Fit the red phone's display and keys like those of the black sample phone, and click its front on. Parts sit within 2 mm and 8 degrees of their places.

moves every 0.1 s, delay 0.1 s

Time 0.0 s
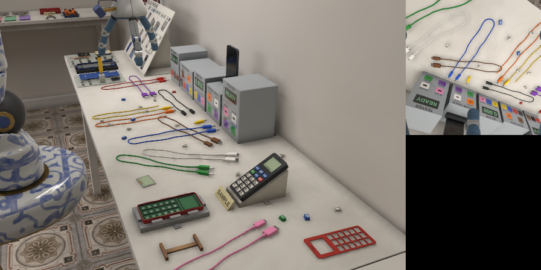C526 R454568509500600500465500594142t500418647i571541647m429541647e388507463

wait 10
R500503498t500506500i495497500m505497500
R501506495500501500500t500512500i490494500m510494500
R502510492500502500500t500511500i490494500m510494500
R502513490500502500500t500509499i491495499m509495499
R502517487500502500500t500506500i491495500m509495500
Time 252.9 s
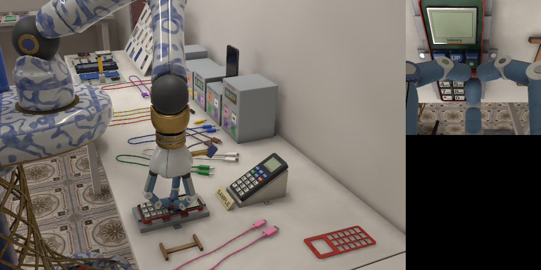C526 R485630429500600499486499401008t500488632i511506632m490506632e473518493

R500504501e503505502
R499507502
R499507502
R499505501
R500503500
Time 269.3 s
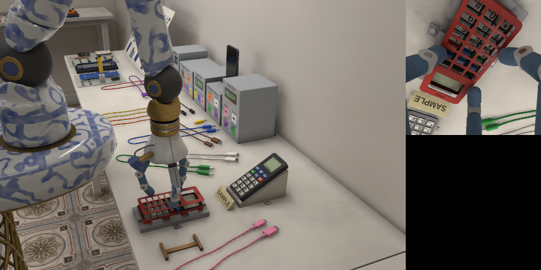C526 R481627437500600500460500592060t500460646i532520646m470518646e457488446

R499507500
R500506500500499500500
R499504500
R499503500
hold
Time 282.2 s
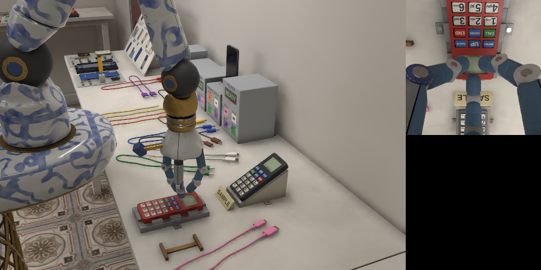C526 R490624436500600500513500599013t500487647i513507647m487508647e458489452

hold
Rt500498501
hold
hold
R500505500
R500509500
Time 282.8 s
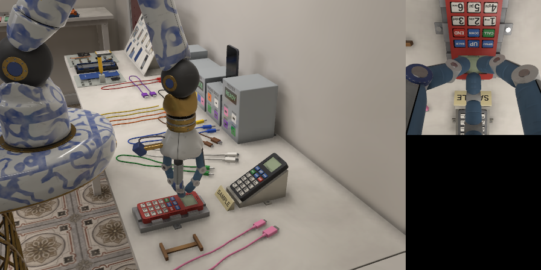C526 R490624436500600500514500599010t500487646i511506647m489507647e458489452

R500511499
R500510499
R499507500
R500505500
R500505500
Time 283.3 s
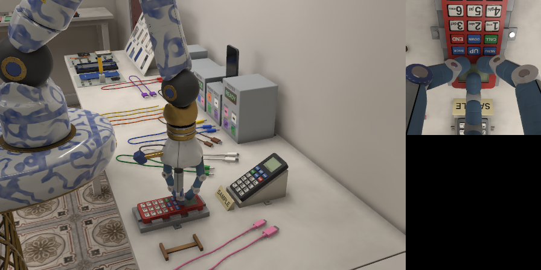C526 R490629436500600500514500599010t500487646i511506647m489507647e462492450

R500505500
R500506500
R500507500
R500509501t500499501i501500501
R500510501
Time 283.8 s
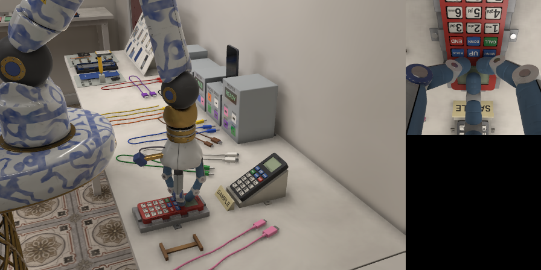C526 R490630436500600500514500599009t500488646i510506645m489507647e463492450

R500512500
R500513500t500498502i502500502
R501515501i503500503
R501516501t500499501i501499501m503498499
R501516501t500502500i497497499m506496497
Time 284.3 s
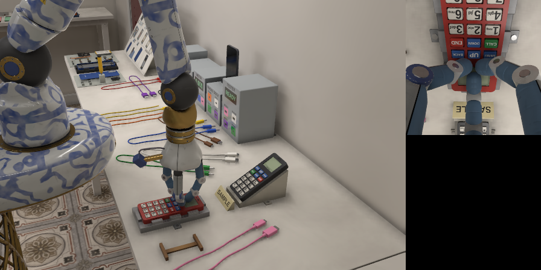C526 R490631436500600500514500599006t500490645i509506644m490507646e464493449

hold
R501510502
R501505503
R501499502
R501494502
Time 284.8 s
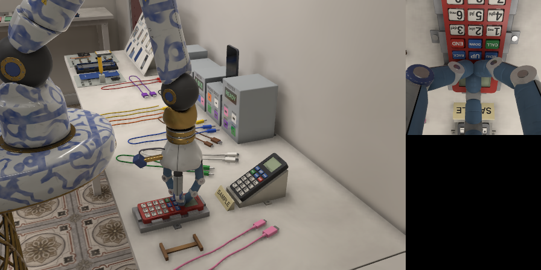C526 R489631436500600500514500599000t500492644i507504643m493504645e463493450

R501489501
R500486500t500496502i504502503m496503502
R500487500
R500490500m496502502
R500494500
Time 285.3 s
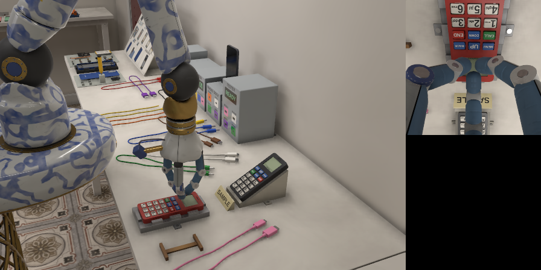C526 R490625436500600500514500599007t500488646i510506646m490506646e459490451

hold
hold
hold
R498492499t500497500i502502500m497502500
R496483498m498501500
R494471498t500492500i507504500m493504500
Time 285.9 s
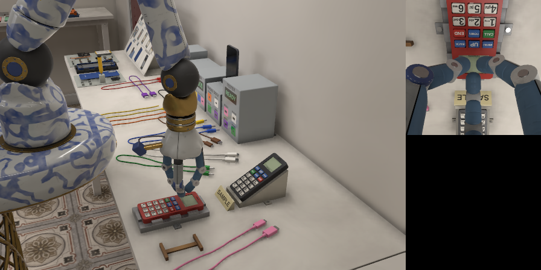C526 R490623436500600500514500599010t500487647i511506647m489506647e457488451

R492461497t500498500i502501500m498501500
R490453496t500494500i506503500m494503500
R490451496t500498500i502501500m498501500
R491458496t500493500i507504500m493504500
R493468497t500498500i502501500m498501500
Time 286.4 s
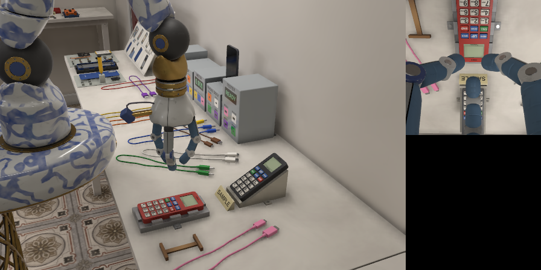C526 R485603435501600500514500599024t500480647i517510647m483510646e436478452

R496478498t500494500i506503500m494504500
R498486499t500490500i509505500m491505500
R499493499t500491500
hold
R500500500
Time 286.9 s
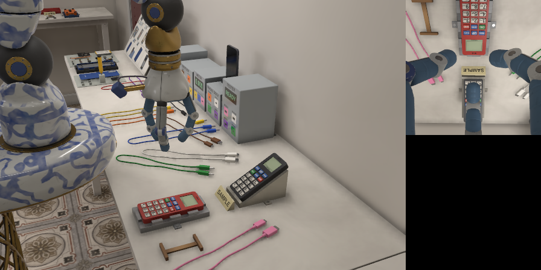C526 R483592433500600500514500599045t500469647i526515647m474515647e425475450

hold
hold
hold
hold
hold
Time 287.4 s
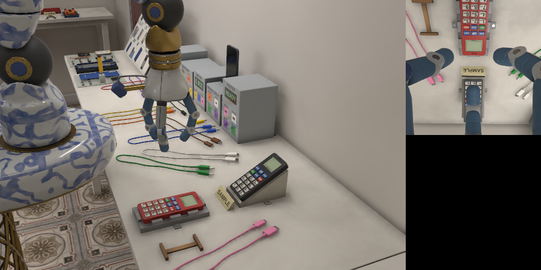C526 R483592433500600500514500599050t500467647i529516647m471516647e425475450

hold
hold
hold
hold
hold
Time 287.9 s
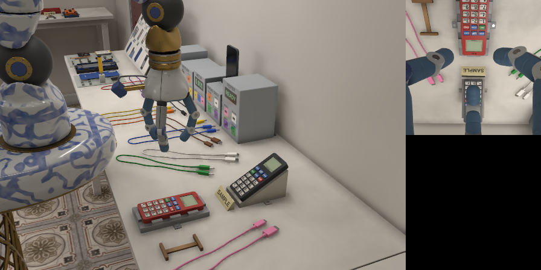C526 R483592433500600500514500599050t500467647i529516647m471516647e425475450

done
